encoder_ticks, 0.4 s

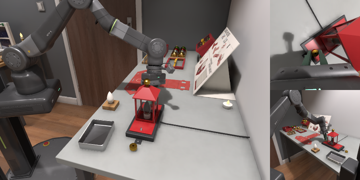R joints 12 61 58 -19 65 49, 660 -262 45, -12 -28 -95, -78 -57 27, 25. Torso joints 430. Base. Camera 521 -906 451, 9 88 -47, 99 -12 -4
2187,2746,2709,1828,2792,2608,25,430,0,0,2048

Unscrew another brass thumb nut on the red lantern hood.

2188,2746,2710,1826,2793,1985,19,430,0,0,2048
